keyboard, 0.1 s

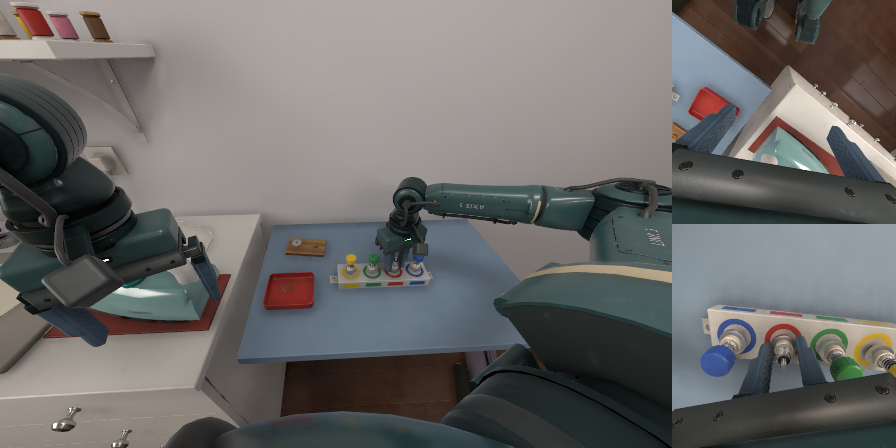R 154 442 404, 0 100 0, -93 0 -38, 28. L -215 249 154, 0 100 0, -88 0 -48, 110. Base. Camera 495, 0 61 80, 100 0 0

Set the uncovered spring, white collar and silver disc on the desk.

R> r6 x8
